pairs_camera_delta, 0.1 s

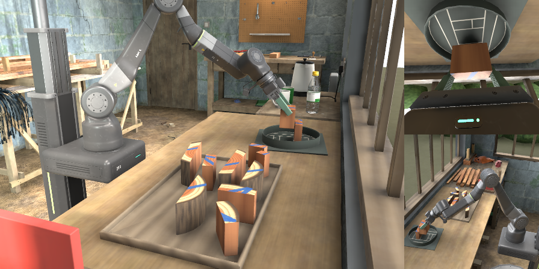R 316 -92 1250, 62 78 7, 25 -28 93, 79. Base. Camera 402, 0 -96 -29

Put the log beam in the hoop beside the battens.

position x=+1 y=+22 z=+6 grip=-10
